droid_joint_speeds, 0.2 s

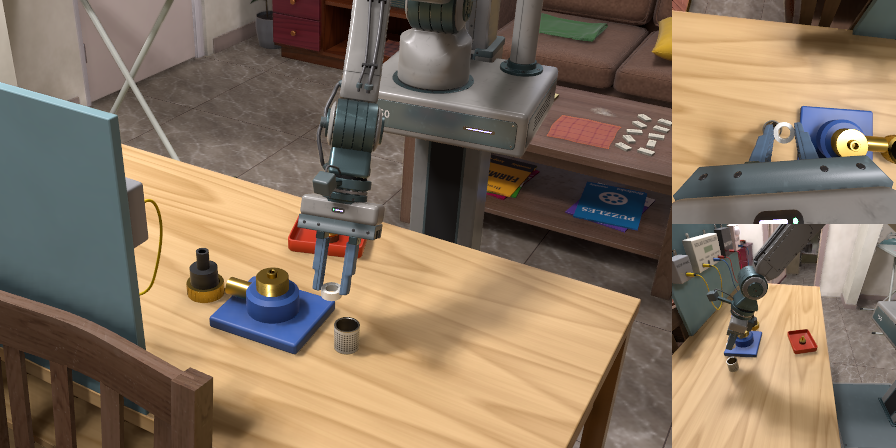R joints -1 52 9 84 -19 20 15, 742 79 103, 42 4 -91, 11 -99 0, 29. Torso joints 557. Base. Camera 1674 485 787, -80 -34 -50, -40 92 1

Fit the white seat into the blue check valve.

[0.31, -0.21, -0.03, 0.26, 0.08, -0.08, -0.04, 1.00, 0.000, 0.000, 0.000, 0.00]
